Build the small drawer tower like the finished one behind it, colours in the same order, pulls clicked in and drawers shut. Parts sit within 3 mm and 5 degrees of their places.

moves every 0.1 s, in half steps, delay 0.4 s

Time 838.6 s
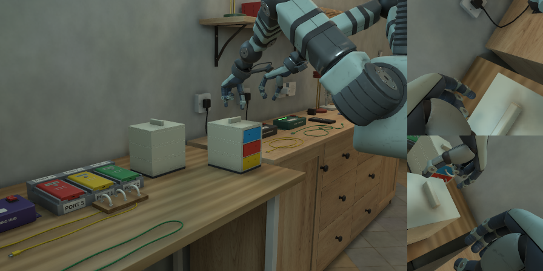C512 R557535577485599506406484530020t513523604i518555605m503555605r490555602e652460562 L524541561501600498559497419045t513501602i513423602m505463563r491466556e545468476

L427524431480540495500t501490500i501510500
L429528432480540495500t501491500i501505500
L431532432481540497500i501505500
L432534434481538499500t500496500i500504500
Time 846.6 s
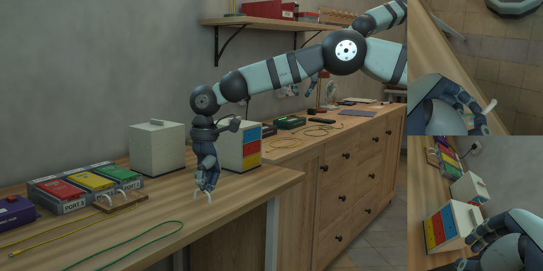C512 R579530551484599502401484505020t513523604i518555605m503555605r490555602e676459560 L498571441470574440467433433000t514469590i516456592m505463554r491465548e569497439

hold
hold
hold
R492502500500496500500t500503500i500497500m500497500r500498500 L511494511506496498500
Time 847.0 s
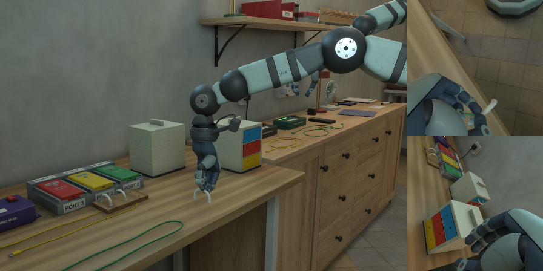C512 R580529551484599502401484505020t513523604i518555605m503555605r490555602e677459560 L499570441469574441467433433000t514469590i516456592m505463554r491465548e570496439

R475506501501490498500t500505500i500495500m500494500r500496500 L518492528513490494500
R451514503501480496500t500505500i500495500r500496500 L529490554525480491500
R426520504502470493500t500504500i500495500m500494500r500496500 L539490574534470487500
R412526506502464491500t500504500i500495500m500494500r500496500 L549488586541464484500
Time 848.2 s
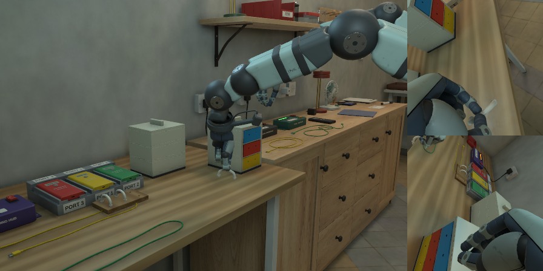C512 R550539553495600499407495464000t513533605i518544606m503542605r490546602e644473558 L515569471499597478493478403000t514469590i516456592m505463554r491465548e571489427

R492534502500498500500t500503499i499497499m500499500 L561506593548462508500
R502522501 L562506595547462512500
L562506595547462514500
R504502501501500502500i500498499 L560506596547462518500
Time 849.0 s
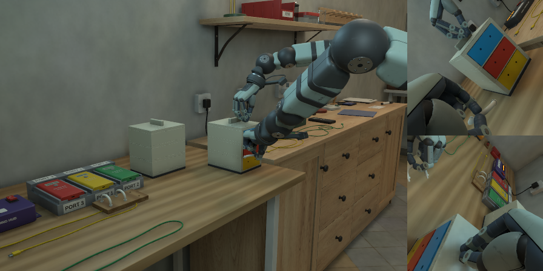C512 R535552554500600500416500446000t512534604i517541605m504541605r490542602e625494552 L537570510488591540539541417000t514469590i516455592m505463554r491465548e568496416

Rt501504499i501500500 L529542544520480511500t501496498i501505497m500499500r500499500e525582591
L509550525510490508500
L490544517
L480532516
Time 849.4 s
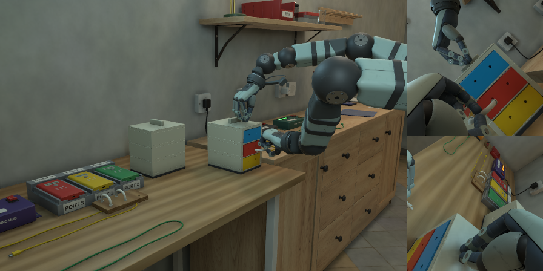C512 R534552554500600500416500446000t512533604i517540605m504541605r490542602e625494552 L548572531463572559548569446000t514469590i516455592m505463554r491465548e566512435

Rt500503499 L476522519
L480514518
R504498499 L487508512
L493502504
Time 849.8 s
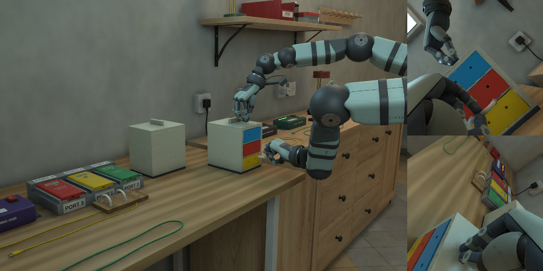C512 R535552554500600500416500446000t512533604i518541605m504541605r490542602e625494552 L551581538454564561549576458000t515469590i516456592m505462554r491464548e570526449

L500500500
hold
hold
hold
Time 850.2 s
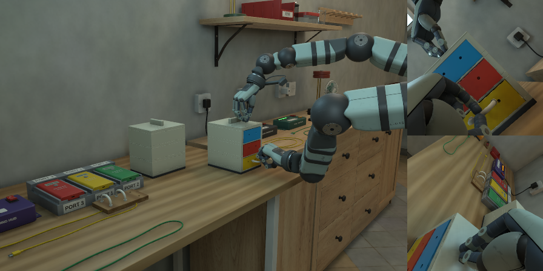C512 R534552554500600500416500446000t512533604i518541605m504540605r490542602e625494552 L546585542454564562549576458000t515469590i516456592m505462554r491464548e571530450

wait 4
R505502496
R503508497
R503512497
R503514497
R503512497
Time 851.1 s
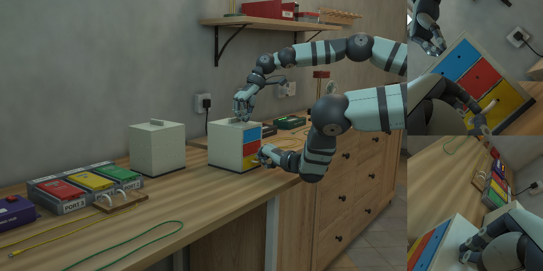C512 R534552554500600500416500446000t512533604i518541605m504540605r490542602e625494552 L546585542454564562549576458000t515469590i516456592m505462554r491464548e571530450

R503516497t500505498
R503518497t501509496i499497498m500498499
Rt501511496i499496498
R501518498
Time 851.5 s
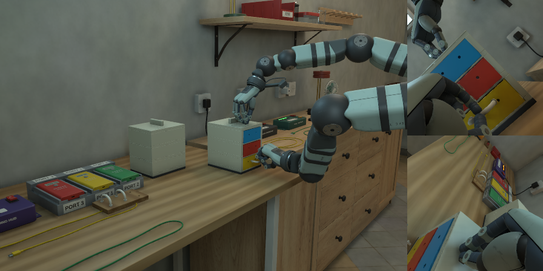C512 R535554554499600500416499446000t512533604i518541605m504540605r490542602e625495553 L546585542454564562549576458000t515469590i516456592m505462554r491464548e571530450

hold
hold
R501520498 L498500501
R501524498t502511496i499496498
R501526498 L497502503501498498500
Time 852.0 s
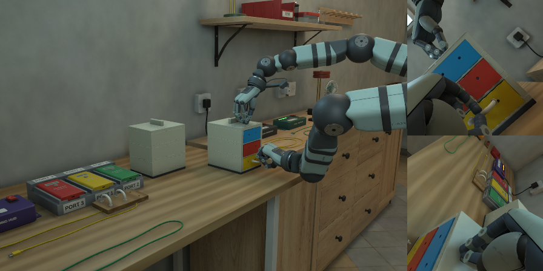C512 R535554554499600500416499446000t511535604i518540605m504540605r490542602e625495553 L546585542453564562548577458000t515469590i516456592m505462554r491464548e571531450

R501528498i499495498 L495504505501496496500
R499530498 L493506506502494493500
R499532498 L493504506502494493500
L493506506501496496500
L492504508501496498500
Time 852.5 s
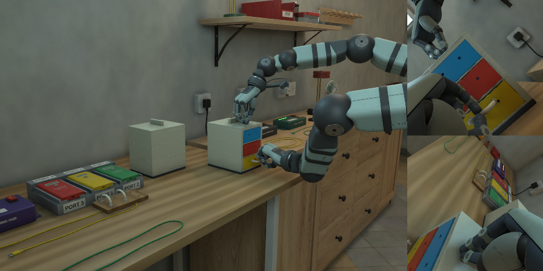C512 R535554554499600500416499446000t511535604i517540605m504540605r490542602e625495553 L546585542453564562549576458000t515469590i516456592m505462554r491464548e571531450

L492504508501498498500
L491502507
R501534498 L491500507
Rt502511497 L491500507
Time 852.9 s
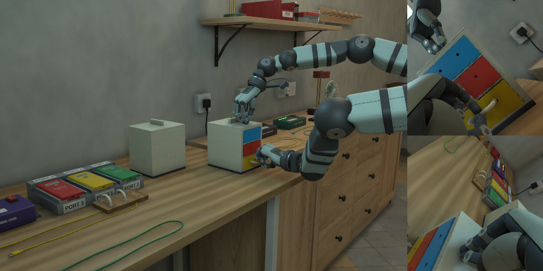C512 R535554554498600501416499446000t511535603i517540605m504540605r490542602e624496552 L545586544454565561553575461000t515469590i516456592m505462554r491464548e572533450

L493502504
L493502504
hold
L497500503
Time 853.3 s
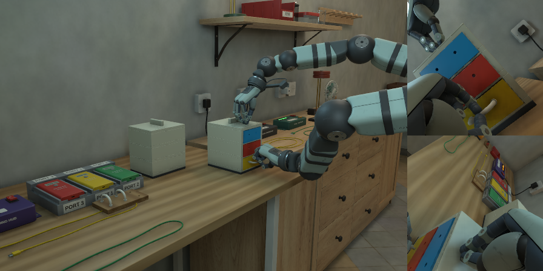C512 R535554554498600501416499446000t511535603i517540605m504540605r490542602e624496552 L544586545454565561554575462000t515469590i516456592m505462554r491464548e572534451

hold
hold
L496502501t501491496i502509494
L494502502t502485491i503514489m500500501
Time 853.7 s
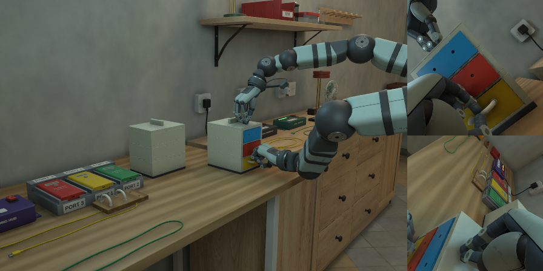C512 R535554554498600501416499446000t511535604i517540605m503541605r490542602e624496552 L543586546454565561554575462000t515469590i516456592m505462554r491464548e573534451

L495502504t503480488i504517486m500500499
L493500504r500500499
L491500507i504517486
Lt503481488
L490500507m500500499
hold
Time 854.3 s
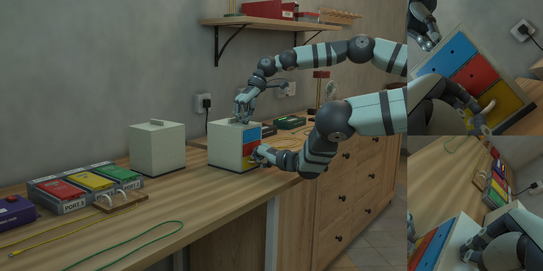C512 R535554554498600501416499446000t511536604i517540605m503541605r490542602e624496552 L543586546454565561554575462000t515469590i516457592m505462554r491464548e573534451

L490500507
hold
hold
R501536498
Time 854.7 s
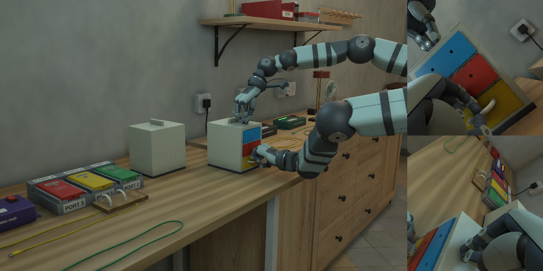C512 R535554554498600501416499446000t510536604i517540605m503541605r490542602e624496552 L542586547454565561554575462000t515469590i516457591m505462553r491464547e573535451

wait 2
L495500504t502490495i502509494
L496500501t500499500i500501500
L496500501t500501500i500499500
R502534499
R502524499 L496502501t500501500i500498500
R502510499 L498500499
R499478498 L502494493t500504500i499495500
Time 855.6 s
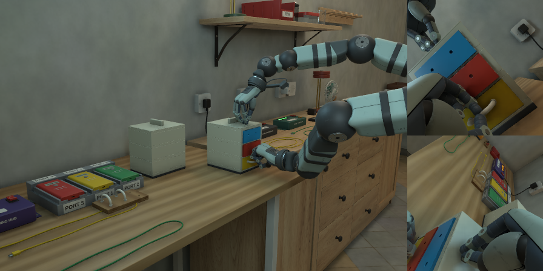C512 R535554554498600501416499446000t511536604i517540605m503541605r490542602e624496552 L542586547454565561554575462000t515471590i516457591m505462553r491464547e573535451

R501446498 L510486485t500507501i499492500m500501504r500501504
R501432498i500495498 L522476475t500507501m500502506
R507448496t503510497 L533466468t500502500m500501507r500501505e488472480
R507474496t503509497 L535456468t500498499i500498500m500500505r500501504e486470479
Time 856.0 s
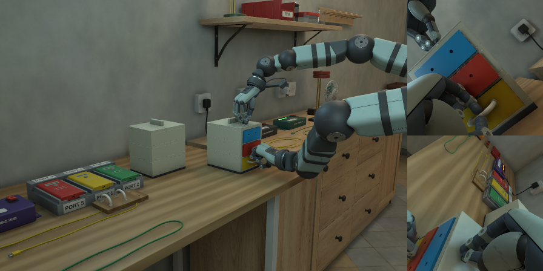C512 R535554554500600500416500446000t511536604i517540605m503541605r490542602e624496552 L542586547454565561555575462001t515472590i516455591m505462553r491464547e573534451

Rt502507498i499497499m500498499 L528444474t500496499m500499504r500501504
Rt502506498i499498499m500499499 L517426485t500497500
Rt502507498i499497499 L507412494t500498500
Rt502503499i500499500m500499500 L502404499
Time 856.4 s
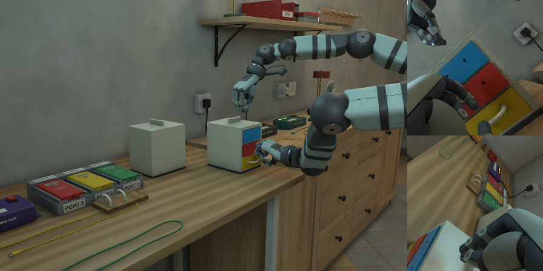C512 R534543554500600500416500446000t511536604i518540605m503541605r490542602e625491551 L546581542454565560555574462009t515478591i515448591m505464559r491466552e570529449

Rm500499500 L502404499t500499500e489476453
Rt501502499 L501414498e488490456
L501428498
Rt501503499 L499450498
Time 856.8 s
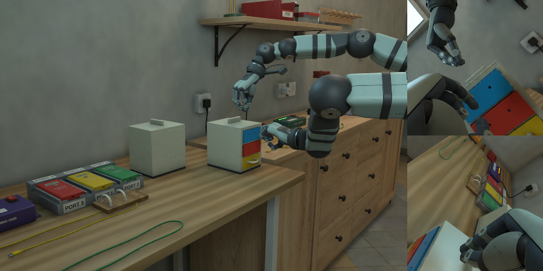C512 R534543554500600500416500446000t511535604i517541605m503541605r490542602e625491551 L549565540454565560555574462007t515475590i515447591m505463562r491466555e568519443

L502470499
L502486499
L502494499
hold
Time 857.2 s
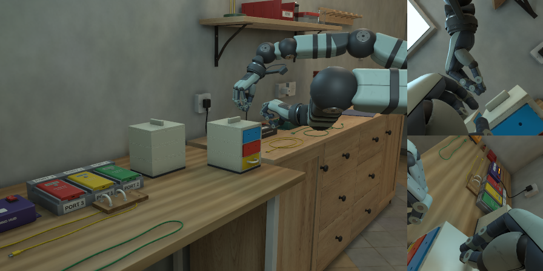C512 R534543554500600500416500446000t511535604i518542605m503541605r490542602e625491551 L549548539454565560555574462006t515474590i515447591m505463562r491466556e566515434

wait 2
B504504497
B511512491
B519522484
B527531477
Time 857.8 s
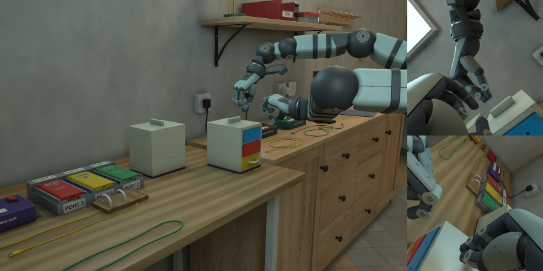C512 R534543554500600500416500446000t511535604i518542605m503541605r490542602e625491551 L549546540454565560555574462006t515474590i515447591m505463562r491466556e565515433

B534539472
L496500495500500500500 B540545468
B543548465
L504498499 B545550463
